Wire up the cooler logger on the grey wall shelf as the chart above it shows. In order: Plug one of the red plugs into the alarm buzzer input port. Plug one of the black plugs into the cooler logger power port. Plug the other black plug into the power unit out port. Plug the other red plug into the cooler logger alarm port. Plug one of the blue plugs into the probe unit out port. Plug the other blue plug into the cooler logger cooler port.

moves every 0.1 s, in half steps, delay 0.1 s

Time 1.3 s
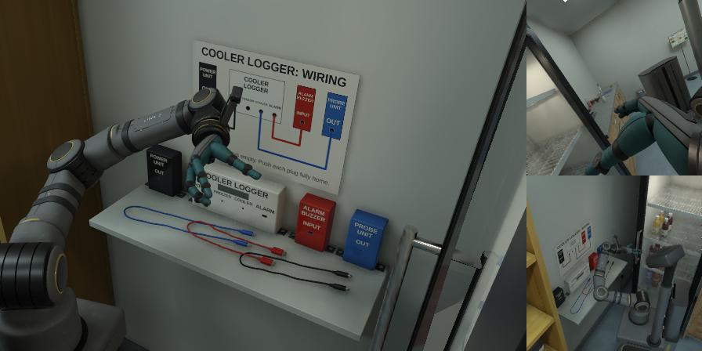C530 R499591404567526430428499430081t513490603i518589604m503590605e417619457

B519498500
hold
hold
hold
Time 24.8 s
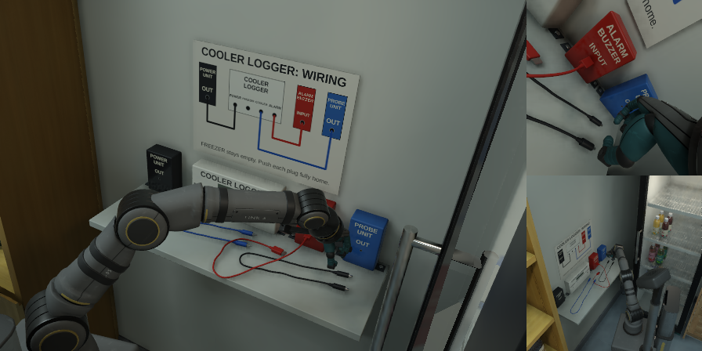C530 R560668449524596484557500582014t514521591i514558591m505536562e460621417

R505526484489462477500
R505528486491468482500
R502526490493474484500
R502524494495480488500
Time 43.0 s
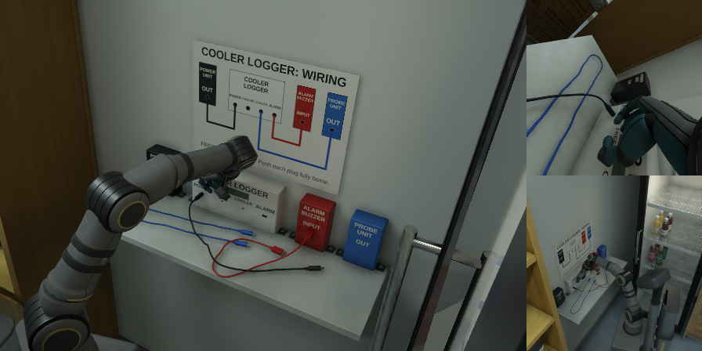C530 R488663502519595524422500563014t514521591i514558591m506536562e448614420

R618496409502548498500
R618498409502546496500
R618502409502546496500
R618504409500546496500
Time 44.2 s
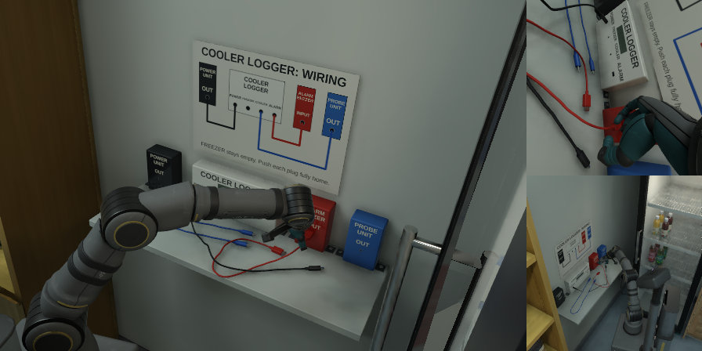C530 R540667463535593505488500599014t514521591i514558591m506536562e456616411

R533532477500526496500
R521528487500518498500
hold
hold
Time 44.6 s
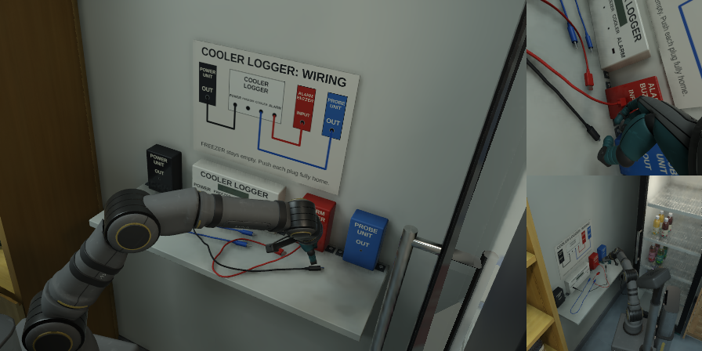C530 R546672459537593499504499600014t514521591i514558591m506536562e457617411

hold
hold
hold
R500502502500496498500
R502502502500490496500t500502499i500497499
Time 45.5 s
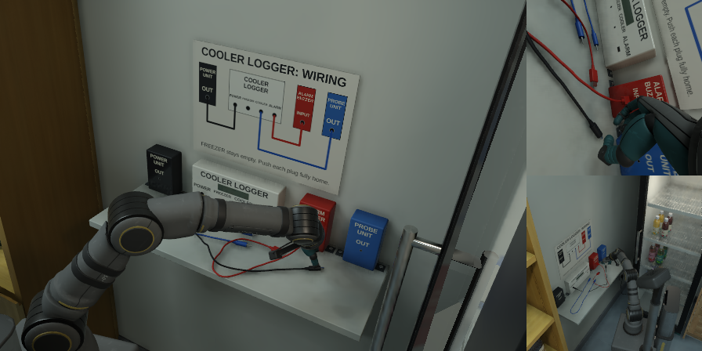C530 R548674459540592502496499600011t514522590i514556591m506536562e458618410

R510518504501458488500t500503499i500497499m500500499
R508522504503460488500t500499501i500502501m500500501
R506528504502464490500
R502532504502470492500
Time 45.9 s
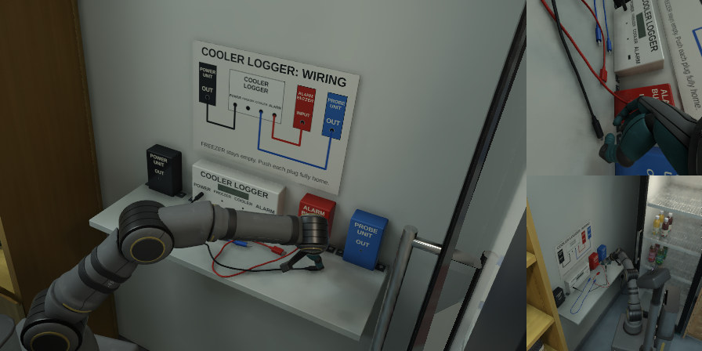C530 R549676460544589512475500597009t514524590i515555591m506536562e463621409

R498534502502478494500
R494534502
R492528502500494498500
R494522502
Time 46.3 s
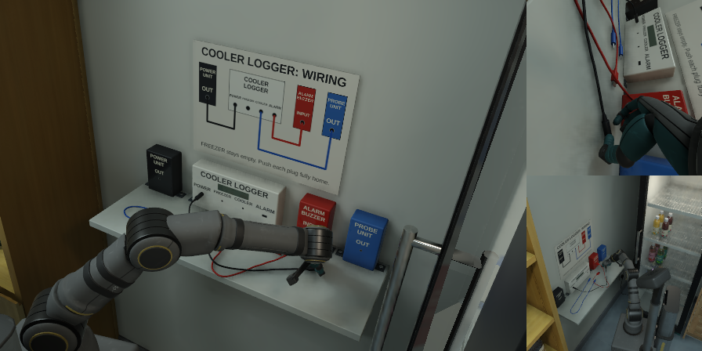C530 R549681460545587518464499593010t514523591i515556592m506536562e466624408

R496512502
hold
hold
Rt500503500i500497500
Rt500505500i500495500
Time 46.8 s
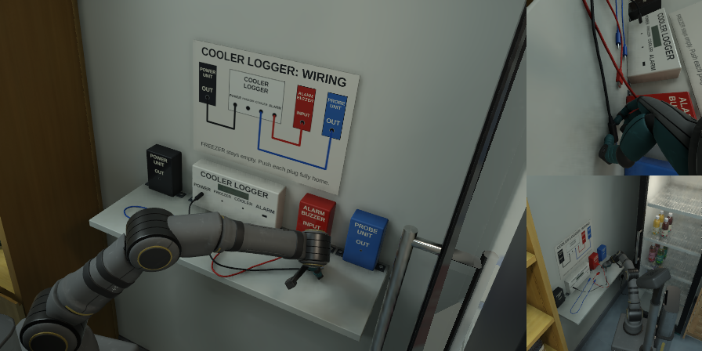C530 R548683460545587518464500593010t514523591i515556592m506536562e466624407

hold
Ri501495500
Ri501495500
Ri500497500
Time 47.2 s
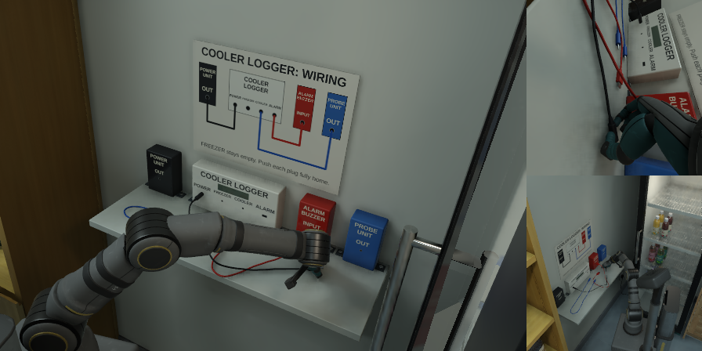C530 R548683460545587518464500593003t514528591i515551591m506536562e466624408

Rt501500499i500498499
Rt501504497i501495497m500500498
Rt501507496i501492496m500500497
Rt501506498i501494498
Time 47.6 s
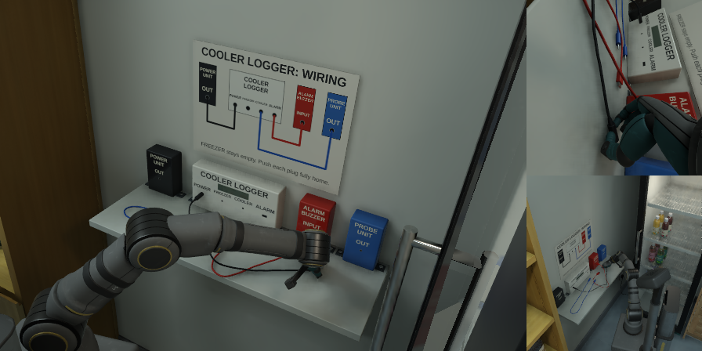C530 R548683460545587518464500593002t514528590i515548591m506536561e466624408

Rt501503499i501497499m500500497
Rt501502499
Ri500498499m500500497
hold
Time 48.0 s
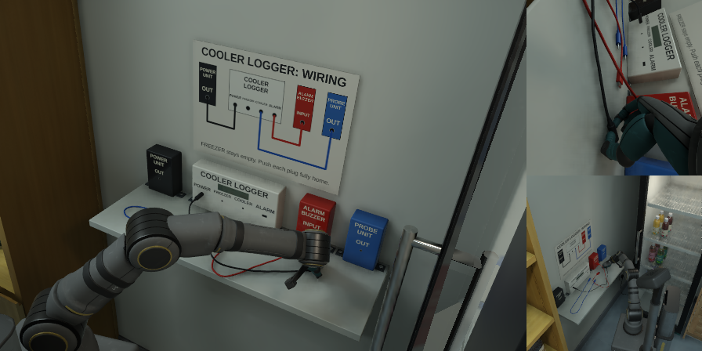C530 R548683460545587518464500593002t515527590i516548591m506536558e466624408

Rm500500498
Rm500501498
hold
hold
R500502502
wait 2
R500490502t501505498i501496498
R502478500t501507497i501494497
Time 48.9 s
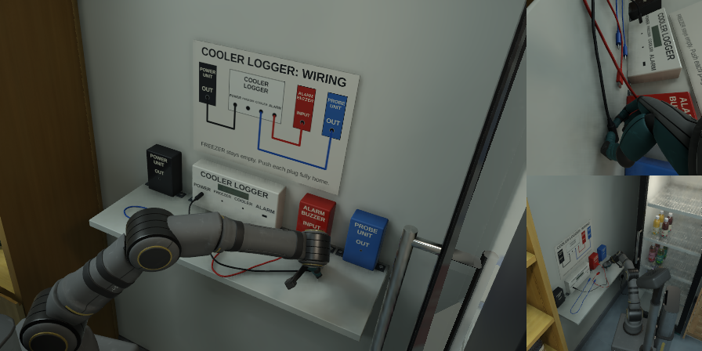C530 R548683460545587518464500593003t514527590i515548591m506537554e466624408

R502456498t501506498i501495498m500500499
R500436494500498500500
R493414486
R481398479500496500500m500501499
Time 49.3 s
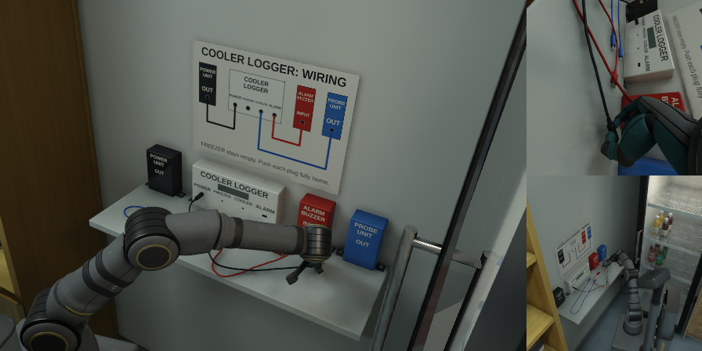C530 R548679460545587518463500593002t515527590i516548591m506537554e465623408

R465386472500494500500
R449378470500492502500
R433378469500490502500t501507497i501494497
R421382472498490504500t501508496i501492496
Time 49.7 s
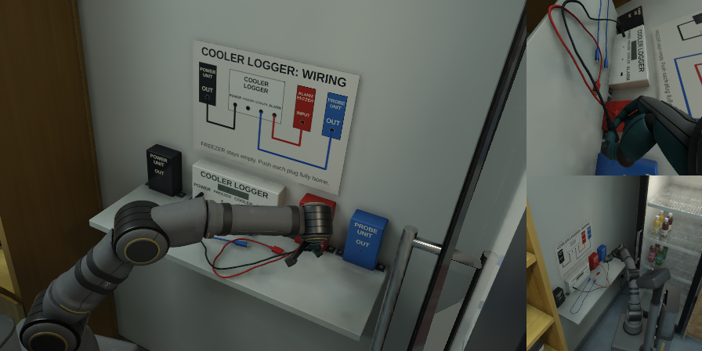C530 R545663456545587519461500592003t515528590i516548591m506538553e460619406

R407390480498486504500t501510496i501491496
R396398487498484504500t501511495i502490495
R386410497498482504500t501512494i502489494
R378420506498480504500t502513493
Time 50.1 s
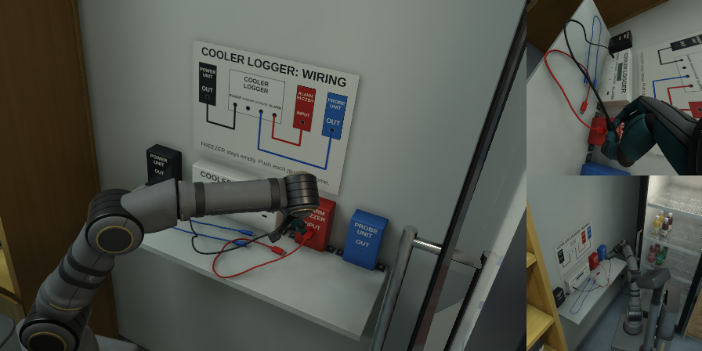C530 R532645452542588521455500589002t515528590i515547591m506538553e450613404

R371434518498478506500t502514493i502488493
R365446528498476506500
R362462536498476506500
R362474544496476506500
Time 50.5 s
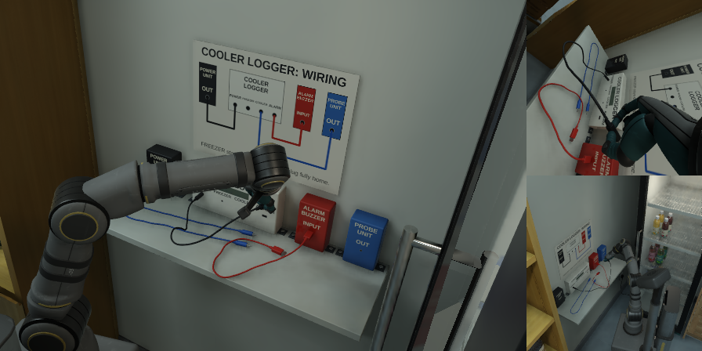C530 R513634454539589525446500584002t514529590i516547592m506538553e437608404

R364486550496474506500
R365498558496474506500
R367508562496474506500
R371518568496474506500
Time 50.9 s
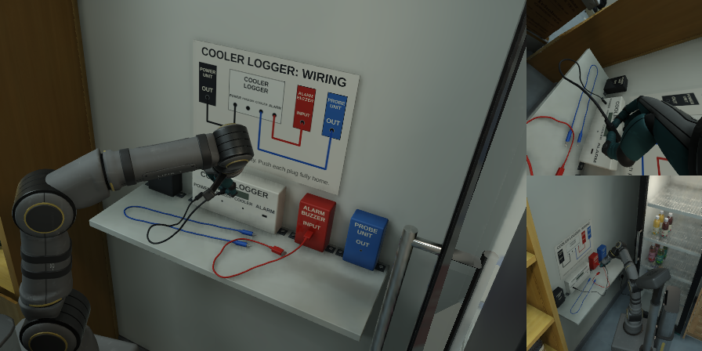C530 R492631460533590528436500577002t514528590i515547592m506538553e424605404

R375526572496476506500
R378532577496476504500e448504500
R384540579496476504500e458504502
R388546583496476504500
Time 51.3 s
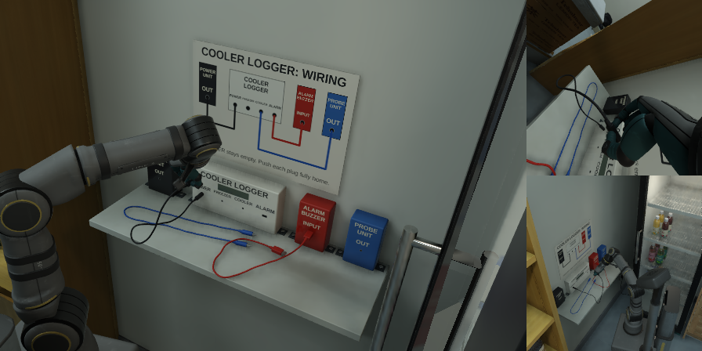C530 R472634471527592529427500568002t514529590i515547592m506538553e414606403

R394554587498476504500
R400558590498478504500
R410564594498480504500
R417568598498480504500
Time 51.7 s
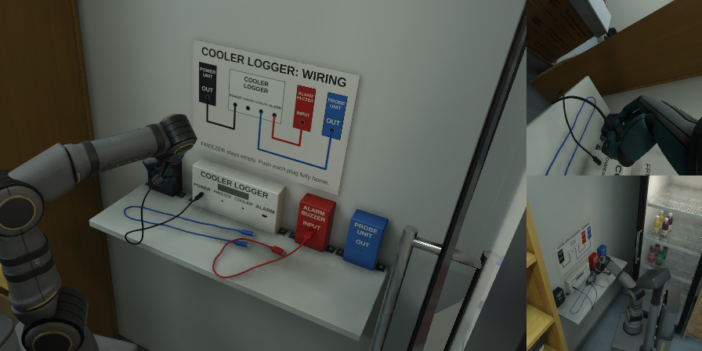C530 R455642483522592531419500558002t514529590i515547592m506538553e411606403

R427576603498482504500
R437580605498482502500
R449584608498484502500
R461584610498486502500
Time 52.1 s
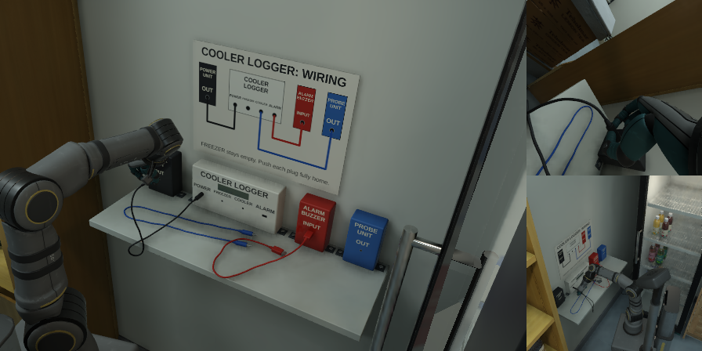C530 R443653498518593531413500550002t514529590i515547592m506538553e418605406

R473580609500490502500
R485574603500492502500
R496562590502494500500
R505552576
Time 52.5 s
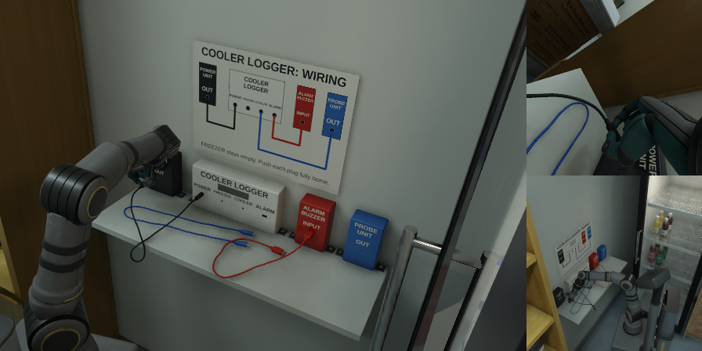C530 R437665514515594530410500544002t514529590i515547592m506538553e434609416

R511538559
R512526543
R511514527500500500500
hold
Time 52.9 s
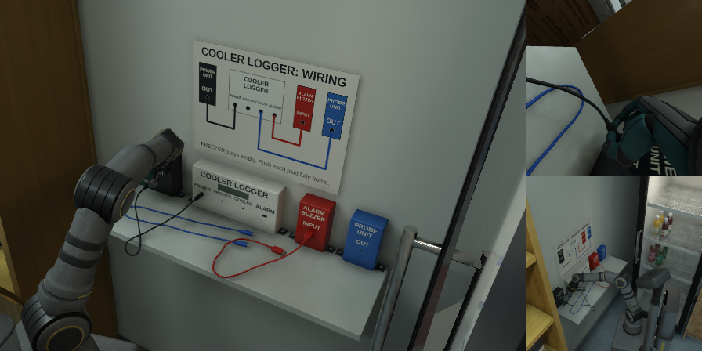C530 R438672524514594531409500542002t514529590i515547592m506538553e442614425

R504502506t502509496i502491494
Rt502505498i501494496
hold
hold
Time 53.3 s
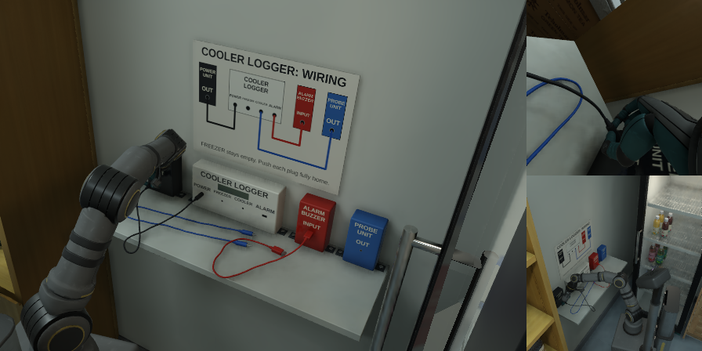C530 R438673526514594531409500542002t514528590i516547591m506538553e443615427

hold
hold
R502498498
hold
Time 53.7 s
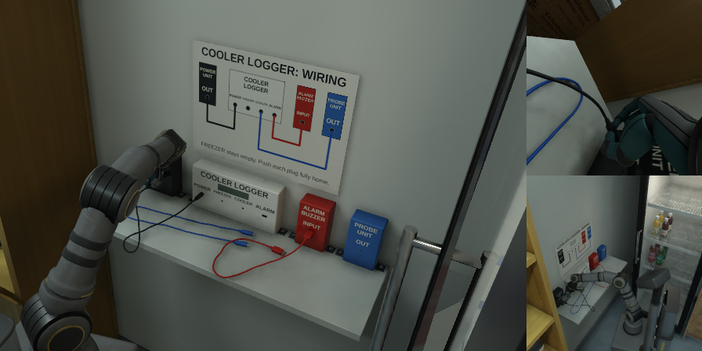C530 R438673526514594531409500542003t515528591i515547591m506538553e443615427

hold
hold
hold
R502498502500498500500
R504498506498496500500
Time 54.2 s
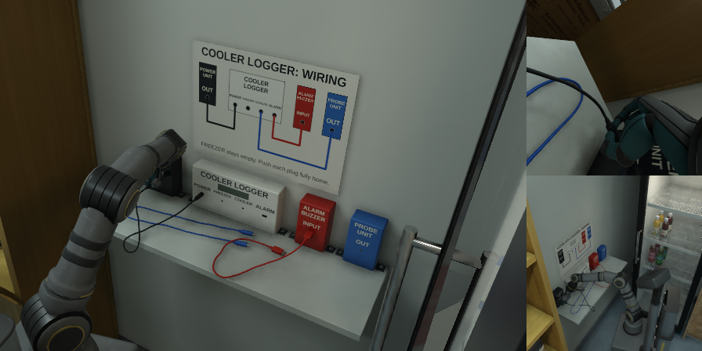C530 R439673526514594531409500542003t515528591i515547591m506538553e443615427

R506498508498492500500
R507498512498492502500
R508498510
R508498508
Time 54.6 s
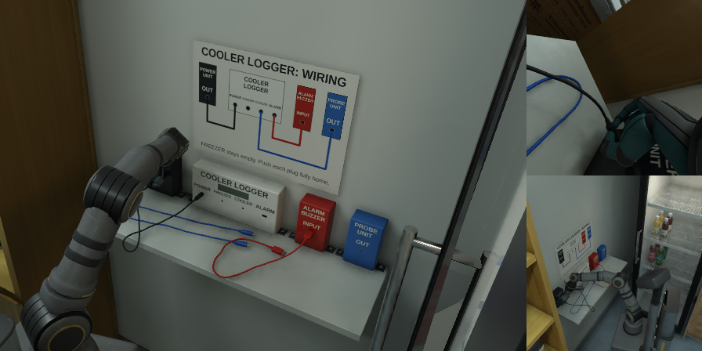C530 R439672527513594531408500539003t515528591i515547591m506538553e444616428

R504498506500498500500
hold
hold
R502500500
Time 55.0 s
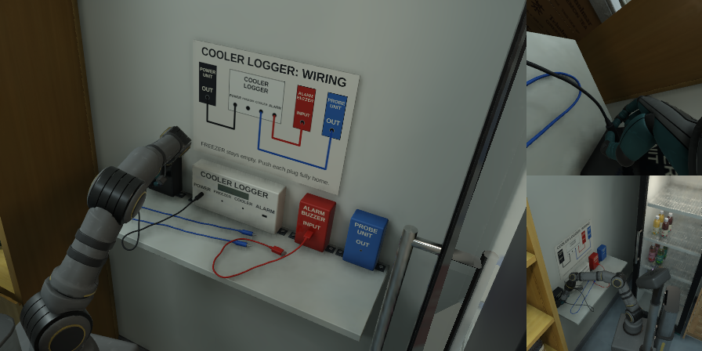C530 R440672528512594531408500538003t515528591i515547591m506538553e445617430

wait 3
R502500502502502500500
R502500504502504498500
R504500506
R504500506t500506498i501495498
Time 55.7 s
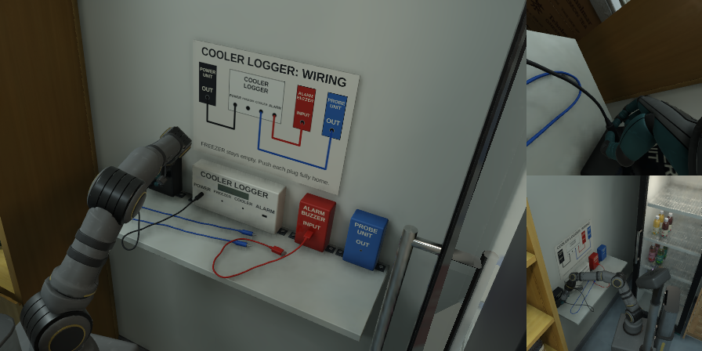C530 R440672528513594531408500539003t515528591i515547591m506538553e445617430

R504498508
R506498508
Ri501494497
hold
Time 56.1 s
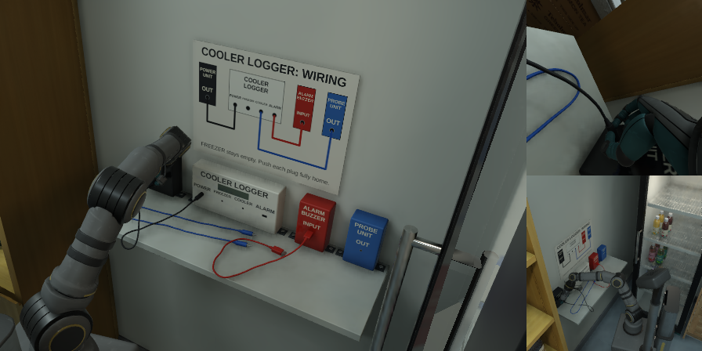C530 R440672529514594531408500540003t515528591i516547592m506538553e445618430

Rt500506497i501493496
Rt501508497i502492496
Rt501509496i502491495
Rt501510495i502490494
